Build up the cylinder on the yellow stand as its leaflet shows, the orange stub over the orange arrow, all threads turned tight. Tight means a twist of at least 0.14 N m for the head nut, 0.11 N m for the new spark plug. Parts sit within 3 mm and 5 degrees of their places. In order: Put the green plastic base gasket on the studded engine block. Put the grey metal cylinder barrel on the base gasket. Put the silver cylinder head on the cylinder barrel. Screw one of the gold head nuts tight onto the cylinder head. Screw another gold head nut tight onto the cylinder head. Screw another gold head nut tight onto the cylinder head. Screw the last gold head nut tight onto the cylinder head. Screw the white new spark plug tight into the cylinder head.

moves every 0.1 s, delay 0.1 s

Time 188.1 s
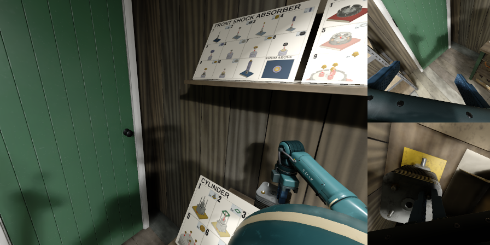C516 R597616379501600500473501404012e597578305 L383548245483553583591542492110e396576151 E450517

hold
R499499500500522500500
R499499500500542500500e501498500
R499500500500531501500
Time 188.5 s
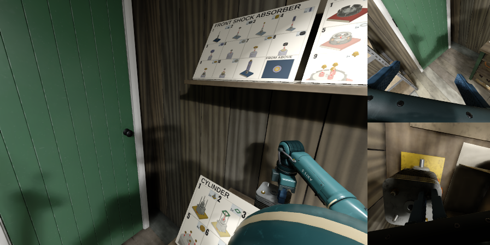C516 R597616379501600500451501413012e597579306 L383548245483553583591542492110e396576151 E450517

hold
hold
R499500500500501500500
hold
R499500500500504500500
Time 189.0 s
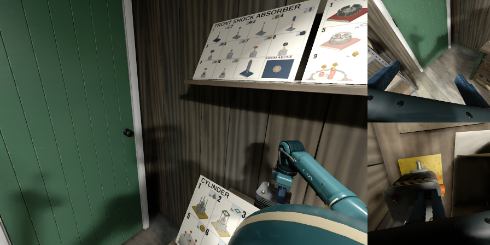C516 R597616379500600500437500423012e597578305 L383548245483553583591542492110e396576151 E450517

R500500500500517500500
R500499500500529500500
R500499500500523500500
hold
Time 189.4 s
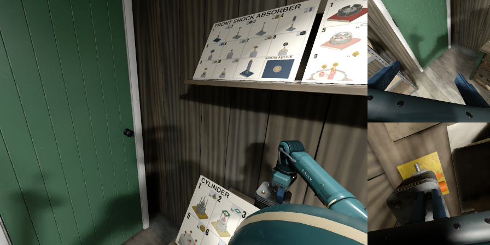C516 R597616379500600500419500442013e597579306 L383548245483553583591542492110e396576151 E450517

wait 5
R501499499
hold
hold
R501499499500501500510
R501499499500501500507
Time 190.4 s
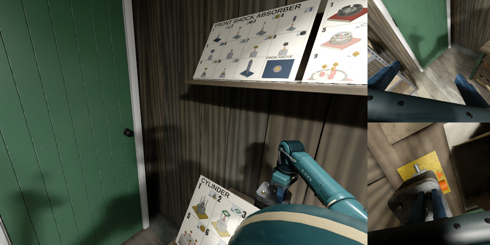C516 R597616379500600500417500445013e596579306 L383548245483553583591542492110e396576151 E450517

hold
R500500500
R499495500
R499485500
